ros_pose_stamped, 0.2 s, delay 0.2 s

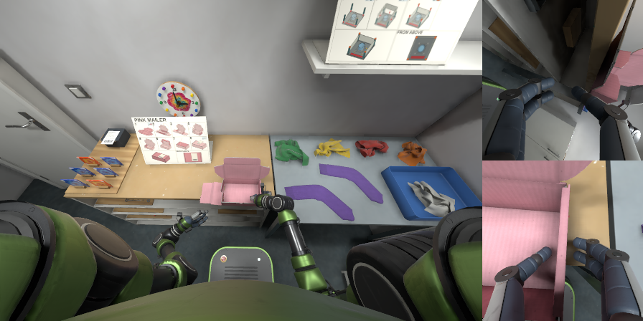R 441 -103 822, 55 -1 -84, 12 -99 9, 32, tips 0 -26 145, 12 24 147, -12 24 147. L 344 208 763, 54 -71 -44, 35 -28 89, 26, tips 0 23 146, 12 -21 147, -12 -21 146. Base. Camera 102 1 1686, 55 1 -83, 1 -100 0
right_pose: {position: {x: 0.4412, y: -0.1034, z: 0.8221}, orientation: {x: 0.956, y: 0.072, z: 0.284, w: 0.025}}
right_gripper: {position: 0.0323}
right_thumb: {thumb_x: 0.0000, thumb_y: -0.0255, thumb_z: 0.1451}
right_index: {index_x: 0.0115, index_y: 0.0240, index_z: 0.1465}
right_middle: {middle_x: -0.0115, middle_y: 0.0236, middle_z: 0.1466}
left_pose: {position: {x: 0.3438, y: 0.2085, z: 0.7625}, orientation: {x: 0.789, y: 0.313, z: 0.143, w: 0.509}}
left_gripper: {position: 0.0262}
left_thumb: {thumb_x: 0.0000, thumb_y: 0.0225, thumb_z: 0.1455}
left_index: {index_x: 0.0115, index_y: -0.0210, index_z: 0.1467}
left_middle: {middle_x: -0.0115, middle_y: -0.0206, middle_z: 0.1464}
base: {forward: 0.0000, left: 0.0000, turn_left: 0.000}

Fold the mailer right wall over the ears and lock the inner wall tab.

right_pose: {position: {x: 0.4417, y: -0.1032, z: 0.8367}, orientation: {x: 0.957, y: 0.070, z: 0.281, w: 0.026}}
right_gripper: {position: 0.0335}
right_thumb: {thumb_x: 0.0000, thumb_y: -0.0268, thumb_z: 0.1461}
right_index: {index_x: 0.0115, index_y: 0.0242, index_z: 0.1465}
right_middle: {middle_x: -0.0115, middle_y: 0.0235, middle_z: 0.1461}
left_pose: {position: {x: 0.3436, y: 0.2084, z: 0.7626}, orientation: {x: 0.789, y: 0.313, z: 0.143, w: 0.509}}
left_gripper: {position: 0.0264}
left_thumb: {thumb_x: 0.0000, thumb_y: 0.0226, thumb_z: 0.1455}
left_index: {index_x: 0.0115, index_y: -0.0211, index_z: 0.1466}
left_middle: {middle_x: -0.0115, middle_y: -0.0207, middle_z: 0.1463}
